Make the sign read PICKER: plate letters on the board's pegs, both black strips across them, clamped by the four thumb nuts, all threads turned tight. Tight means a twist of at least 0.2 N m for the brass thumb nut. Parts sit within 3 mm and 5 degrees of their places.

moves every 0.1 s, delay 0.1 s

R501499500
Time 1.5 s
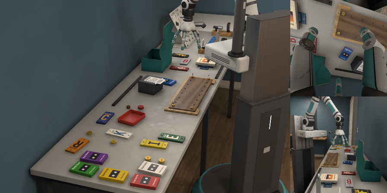C524 R572707901500600500413500451158t500410647i585472647m553573647r447573647l415472647e618573845

Ri502499499l498499499
Ri510497495l490497495
R502499499i519494489l481494489
Ri518494489l482494489
Ri516495489l484495489
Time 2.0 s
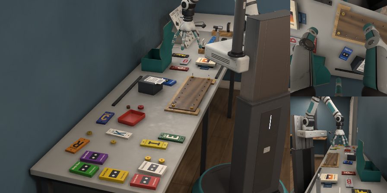C524 R572707901500600500413500451158t500410647i601467638m553573647r447573647l399467638e618573844

Ri512496491l488496491
hold
hold
R501500500
R502502503500499500500t500504500m498497500r502497500
R503504507500498500500t500507500m496494500r504494500
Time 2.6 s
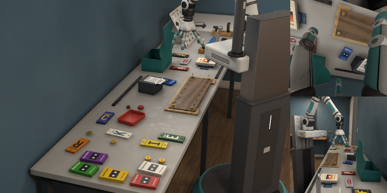C524 R572708901500600500413500451158t500410647i613463629m553573647r447573647l387463629e617574845

R503507511500496501500t500510500m494492500r506492500
R504509514500493501500t500510500m494492500r506492500
R505512517500491500500t500509500m494492500r506492500
R505514520501490500500t500507500m494491500r506491500
R505516523501489500500t500505500m494491500r506491500
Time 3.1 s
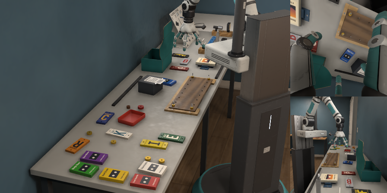C524 R573713909500600500420500440134t500425647i613463629m544561647r456561647l387463629e615578852

R505517525500488500500t500505500m494491500r506491500
R505518526500487500500t500506500m493491500r507491500
R506518526501487501500t500507500m493491500r507491500
R506518526501487501500t500508500m493491500r507491500
R506518526500487500500t500508500m493491500r507491500
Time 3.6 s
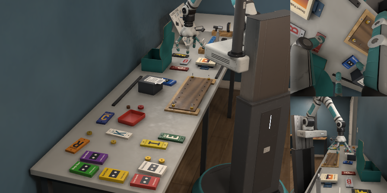C524 R576723923500600500436500423106t500434647i613463629m534547647r466547647l387463629e612587865

R505518525500487500500t500508500m493491500r507491500
R505517525501487500500t500508500m494491500r506491500
R505515523501488500500t500508500m497496500r503496500
R505514520501490500500t500509500m498497500r502497500
R504512517501491500500t500510500
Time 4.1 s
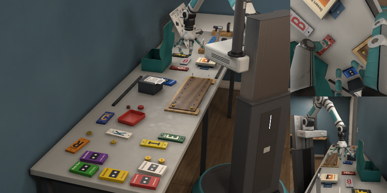C524 R578733937500600500456500410079t500447647i613463629m526536647r474536647l387463629e611598875

R503510514500493500500t500503499m497496499r503496499
R503507511500495501500t500511497i498501502m493490497r507490497l502501502
R502504507501496501500t500503500i500500499m500500499r500500499l500500499
R502501503t500506499i499500500m498498499r502498499l501500500
Rt500499501i501500499m503505501r497505501l499500499
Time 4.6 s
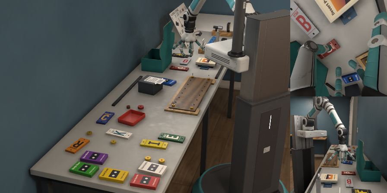C524 R579738943500600500467500406064t500458646i611464630m523532645r477532645l389464630e611603878

R501499500m502503501r498503501
hold
hold
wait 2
R502498499
hold
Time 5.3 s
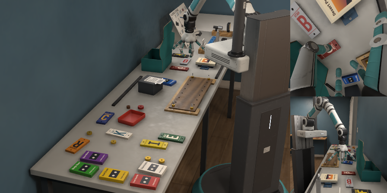C524 R579738943500600500467500406069t500458646i613464629m525534646r475534646l387464629e611602878

hold
R501499499
hold
R501501499
R501508499e499510501
R501516500e499519501
R501522500e499524501
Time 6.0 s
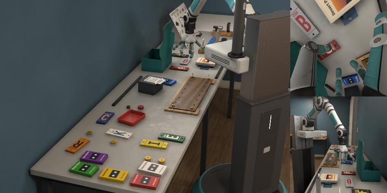C524 R579742943500600500467500406069t500458646i613464629m525534646r475534646l387464629e611606878

R501524500e499525502
R501523499e499524502
R501520499e499522501
R501517499e500520500
R501511500e501516498
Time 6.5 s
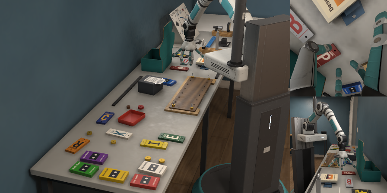C524 R579754943500600500467500406069t500458646i613464629m525534646r475534646l387464629e611618879

hold
hold
hold
hold
R501500499
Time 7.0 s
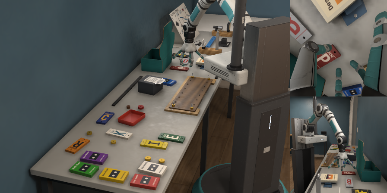C524 R579755943500600500467500406069t500458646i613464629m525534646r475534646l387464629e612620878

R501500501500502500500
R499501506499507500500
R498503511499513500500
R497505515500520500500
R497505516500525499500
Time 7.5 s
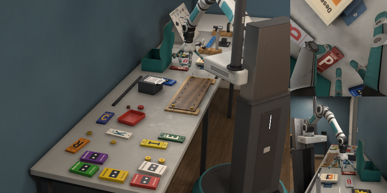C524 R578757949500600500445500417069t500458646i613464629m525534646r475534646l387464629e611624881

R497506517500527499500
R497508515500524500500
R498511510500517500500
R500513505501510500500
R501511501
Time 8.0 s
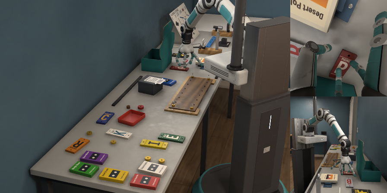C524 R577762954501600499421500439069t500458646i613464629m525534646r475534646l387464629e609633885

R501507500
R501506499
Rr498501501
hold
Rm499502501
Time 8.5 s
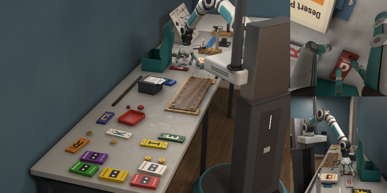C524 R576763955500600499421499439068t500457646i613464629m526534646r476534646l387464629e610633885

R503506497r497502502
R505506492m499502502
R508506487r497502502
R509506483m502503502r499503502
R510506482r501504502
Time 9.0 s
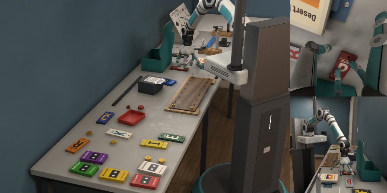C524 R578763951499600500420499439067t500457646i613464629m521533646r472533646l387464629e610630884

R510506482m506504502
R510506482m507505502r502504502
R509506482r503505502
R509506482m507504502
R510506482m506504502r505505501
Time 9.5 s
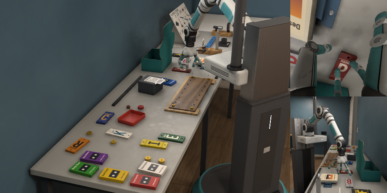C524 R581763944499600500420499440071t500457646i613464629m525535646r471534647l387464629e611625881

R509504483
R507497487r504503501
R499490489r503502501
R484484489m501500500r501499500
R474484487m497497499r499497499
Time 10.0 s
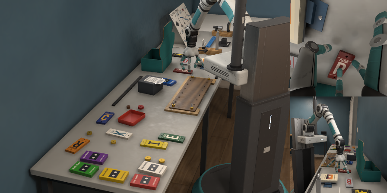C524 R580759937500600500421500439074t500457646i613464629m529538648r477538648l388464629e611620877

R474488489r498497499
R482493492m497498499
R492497496
hold
hold
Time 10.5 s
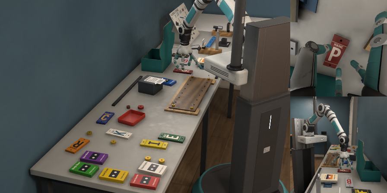C524 R572756934501600500421501439070t500457646i613464629m526535647r475535647l387464629e607618874

hold
hold
R502501500500495500500
R503504501500489500500
R503507502500483501500
R503508503500477501500
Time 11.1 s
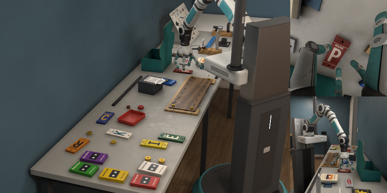C524 R572758935500600500431500427070t500457646i613464629m526535647r475535647l387464629e607620875

R503507503500475500500
R502506502501476500500
R501508500501482501500
R501511499500489501500t500501501m499498500r501498500
R501511500t500504501m497496500r503495500
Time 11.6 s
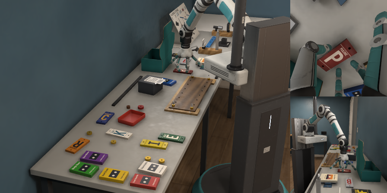C524 R573763935500600500463500407070t500458647i613464629m526535647r475535647l387464629e606623878

R501508500500499500500t500505500m497496500
R501505499t500506500m497496500r503495500
R501501499t500506500m497496500r504495500
Rt500506500m497496500
Rt500501500m497496500r501499500
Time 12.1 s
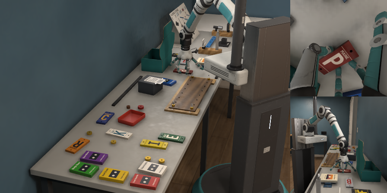C524 R573765936500600500464500407057t500464647i613464629m522530647r479530647l388464629e606624878

Rt500505498m498497499r502496498
Rt500511495i496501504m495493496r506491496l504501504
Rt500518493i494502505m492489495r509487495l506502505
Rt500518493i494502505m492488495r509487495l506502505
Ri494502505r507487495l506502505
Rt500517493i494502505m495488496l506502505
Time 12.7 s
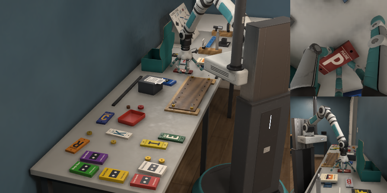C524 R573765936500600500464500407052t500466646i606466635m519529646r481529646l394466635e606625878

Ri494502505r506487495l506502505
Ri494502504m496488496l506502504
R501499499
R501492499
R502483499500501500500i495501503m496487496r505486495l505501503
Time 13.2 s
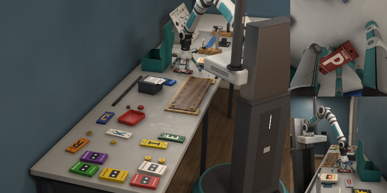C524 R573764935500600500464500407052t500466646i599468640m519529646r481529646l401468640e606624878

R505470499500508500500i494502503l506502503
R510461497500516500500
R520463494500525500500i496501502m498487496r502486495l504501502
R528470492500533500500i496501502m498486495l504501502
R533481491499536500500
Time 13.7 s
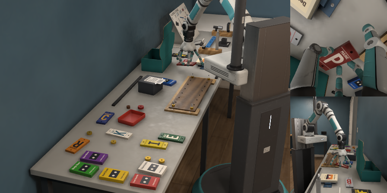C524 R581747933500600501432500426051t500466646i592470644m519528646r483527646l408470644e613610871

R534490490499536500500m499486495r500487496
R535496490500537500500
R534498490500537500500
R535499490499536500500
R535499490500536499500m500485495r499487496
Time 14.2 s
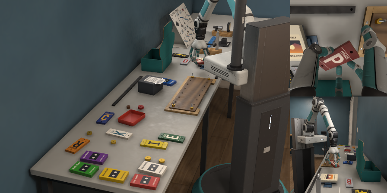C524 R599745927499600500401499487050t500466646i590471645m519528646r483527646l410471645e623603867

R535499490500536499500
R534499490500536500500
R534499490500536500500
R535499489500536500500m501485495r498487496
R535499489500536500500
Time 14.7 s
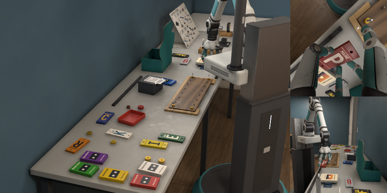C524 R618745922500600500415500553050t500466646i590471645m519528646r483527646l410471645e631599864

R535499490500536500500
R534499490500536499500
R534500490500536499500m501485495r497487496
R534500490500536500500
R535499490500537500500
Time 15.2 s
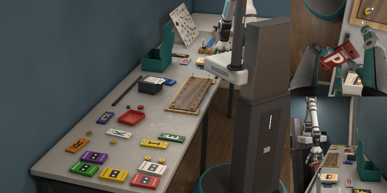C524 R636745916500600500469500595051t500465647i590471645m520527646r481527646l410471645e640596862

R535499489500537500500
R534499489500536500500
R534499490500536500500
R534499490500536499500
R534499489499536499500
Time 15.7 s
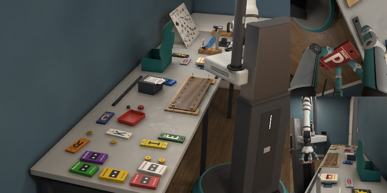C524 R655745910500600500538500593052t500465647i590471645m520527646r480527646l410471645e649594859

R534499489500536500500
R533499490500534500500
R529499491500531500500
R523499493500524499500
R516499494500516499500
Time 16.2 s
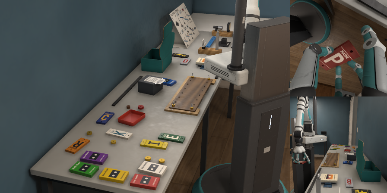C524 R671745905500600500583500555052t500465647i590471645m520527646r480527646l410471645e657594857

R508499497500508500500
hold
R500500499500500499500m502485495
hold
hold
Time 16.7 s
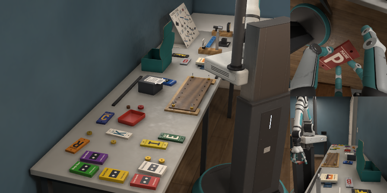C524 R673745905500600500587500549052t500465647i590471645m521527646r480527646l410471645e658594856

R500499500
hold
hold
R499499500
hold
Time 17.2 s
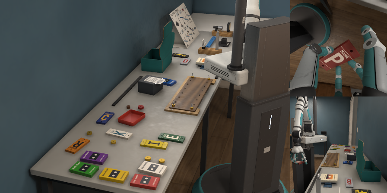C524 R673745905501600500587500549052t500465647i590471645m521526646r480527646l410471645e658594857

Rm500486495
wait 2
B497502503
B488508513
B476515527
B465522540
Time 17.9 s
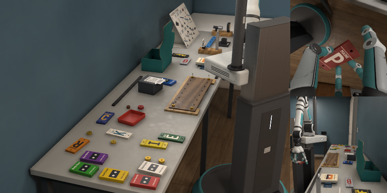C524 R670745902500600499586500551052t500465647i590471645m521527646r480527646l410471645e655594851

B456527548
Rm499487495r498486496 B452529552
B453528552
B458525547
B466520538
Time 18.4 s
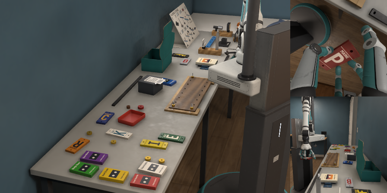C524 R651744875501600500575499566052t500465647i590471645m521527646r479527646l410471645e646594822

B477514527
B490507513
B500506507
B504514514
B506528526
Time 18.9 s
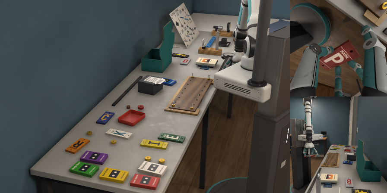C524 R644745865500600500570500572052t500465647i590471645m521527646r479527646l410471645e641594813

R498498496500500500500 B507541537
B507551546
Rt500519492m500487496r500486496 B507557553
B508561557
B509562558
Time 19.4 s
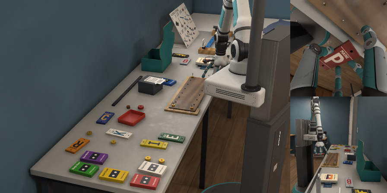C524 R606745845500600500557500582053t500465647i590471645m521527646r479527646l410471645e610594792

B508560557
B508556553
B507549547
B506540538
B504529528
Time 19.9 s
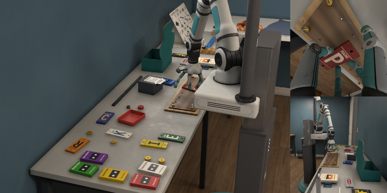C524 R566745813501600500539500592053t500465647i590471645m521527646r479527646l410471645e582594764

Rm499487496r501486496 B503516516
hold
hold
hold
hold
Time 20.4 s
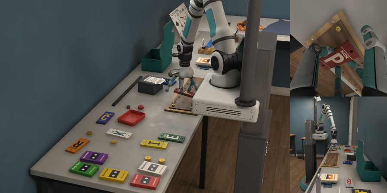C524 R559745807500600500536500593053t500465647i590471645m521527646r479527647l410471645e578594760

hold
hold
hold
Rr502486495
hold
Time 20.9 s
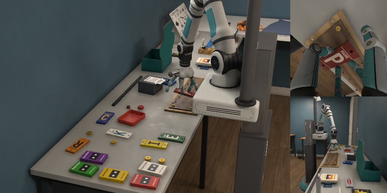C524 R559745807500600500536500593053t500465647i590471645m521527646r479527647l410471645e578594760

hold
R500506499499500497500
R499513498498500494500
R498519498497501493500
R498522498498502492500
R499521498498502492500
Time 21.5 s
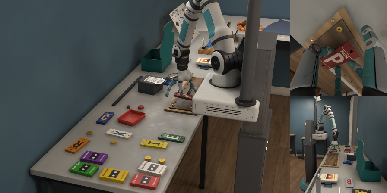C524 R558753806511599496537500593053t500465647i590471645m521527646r479527647l410471645e572600766

R500516498498501493500
R500511499
R500508499
R501506499500500500500
R501506499
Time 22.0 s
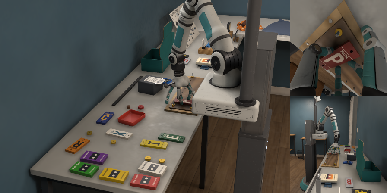C524 R558759805517598494538499593052t500465647i590471645m521527646r479527647l410471645e568605771

hold
Rm498487496r503487495
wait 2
Rt500510497m499493498r502493498
Rt500499500i499500500m500499500r500499500
Ri499500500m501500500r500501500
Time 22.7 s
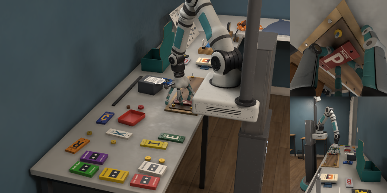C524 R558760805517598494538499593053t500464647i590470645m520527646r479527647l410471645e567606772

Ri500500501m501501500r499501500
Rt500500499i500500501r499502500
Ri499500500m502502500
Rt500499499m503503500r498503500
Rt500499500m504503501r498502500
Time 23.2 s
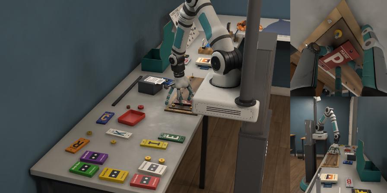C524 R558760805517598494538499593057t500462646i591470644m521528645r478529647l410471645e567606772

Rr499501500
Rm504503501
R501496500500500502500i499501501
R501490500501500505500m504503502
R500480497502500507500t500497500i506498497m503504501r498504500l493498497
R496470491502500507500t500496500i513496493m501503500r498505500l487496492
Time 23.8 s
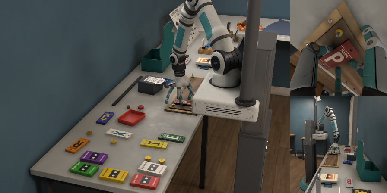C524 R558757805512599495538500593062t500461647i590471645m525532646r477530647l410471645e571602768

R487469480502499507500i513496492l484495489
R476475466503499508500i513496491l486495489
R469485457502499506500t500499500i509497493l489496492
R466493453500499503500i509497493m500501500
R464498452499499501500l496499497
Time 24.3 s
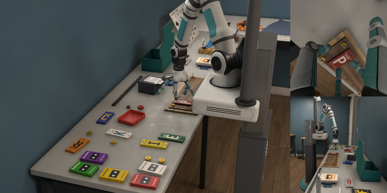C524 R546745790500600500536500593070t500457647i608465633m526534646r475535647l390464632e571591751

R464500452499499500500i503499497l498500498
R465500451500498500500
R465499451500498501500l499500499
R468499449i503499497
R472500447499499501500
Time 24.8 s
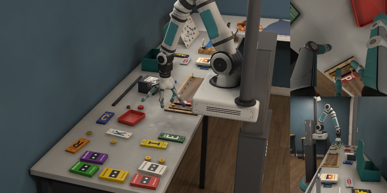C524 R526745764500600500534499594070t500457647i611464631m526535646r475535647l387464629e562590738

R476500445
R479499444499498500500
R483499443
R486500442499499501500
R491501441499499501500
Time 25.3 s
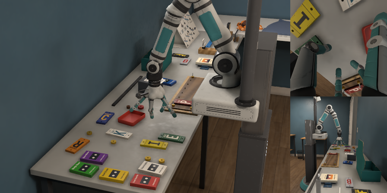C524 R513745733500600501532499595070t500457647i612464630m526535646r475535647l387463629e556590723

R499502441499498500500
R504509445
R507519453499499500500
R506524464
R504522476
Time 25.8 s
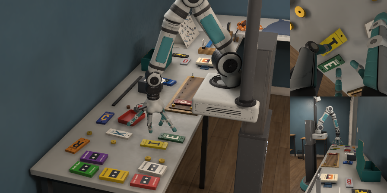C524 R513750704500600501529499596070t500457647i612464630m526535646r475535647l387463629e550594709

R503514487
R502505496
R501501500499499500500
hold
hold
